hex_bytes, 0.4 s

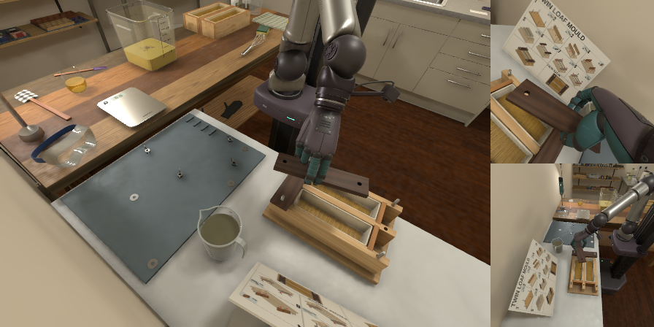R 179 406 339, 1 100 -1, -34 -1 -94, 45, tips 15 16 124, 24 76 125, 6 76 125, -10 42 56, -22 42 51. Base. Camera 625, 4 76 65, 100 -5 0

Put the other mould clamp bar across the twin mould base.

AB281C80780480F3B4AFB800800800800800800800800800800800800800800800800800800
